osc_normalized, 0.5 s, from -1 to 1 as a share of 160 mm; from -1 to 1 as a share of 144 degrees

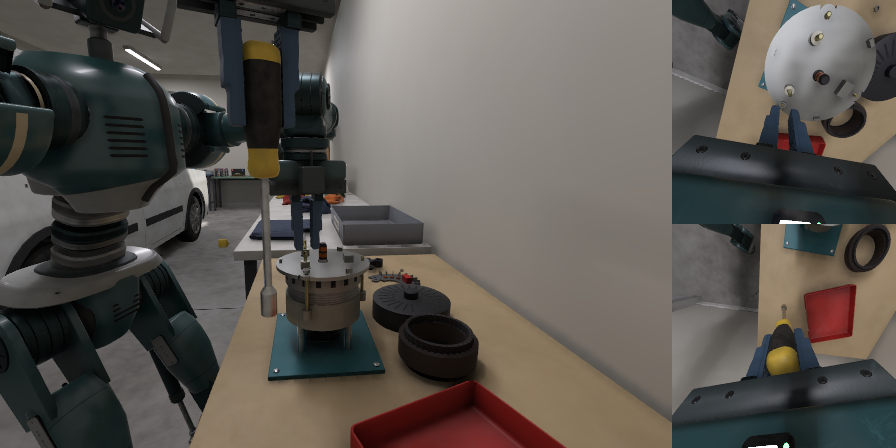R 469 -261 364, -1 1 -100, 76 66 0, 29. L 434 -55 204, 0 0 -100, 85 53 0, 14. Base. Camera 595 -518 327, -24 95 -19, 97 24 0

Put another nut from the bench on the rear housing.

[0.000, 0.000, 0.000, 0.000, 0.000, 0.000, 1.00, 0.030, 0.624, 0.241, 0.000, -0.002, 0.233, 0.64, 0.000, 0.000, 0.000]
